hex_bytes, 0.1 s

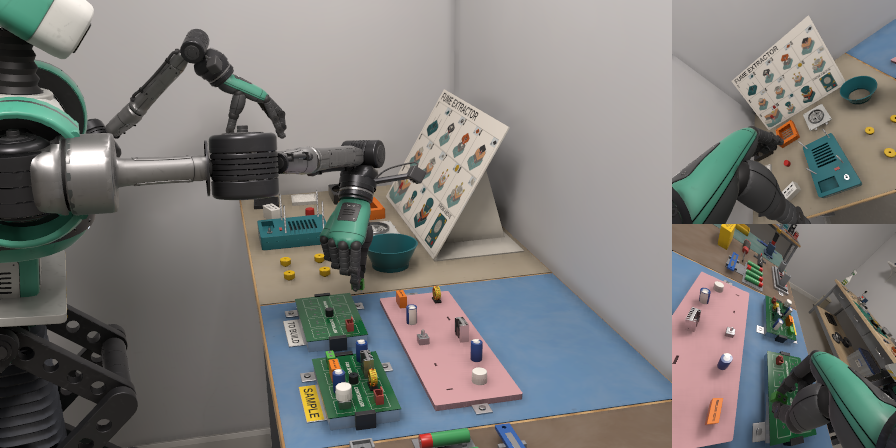R 12 553 1219, 0 100 0, -33 0 -95, 1, tips 15 34 124, 17 56 126, 6 45 63, -11 42 56, -22 41 51. L -190 389 1623, 0 100 0, -95 0 -32, 96, tips 15 12 123, 21 -106 124, 4 -106 125, -13 -107 122, -28 -104 102. Base. Camera 622, -1 35 94, 100 4 0

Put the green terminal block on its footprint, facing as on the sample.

77D82D7F68137F49D7FE8800800800800800800800800800800800800800800800800800800800800800000800800800800800800800800800800800800800800800800800800
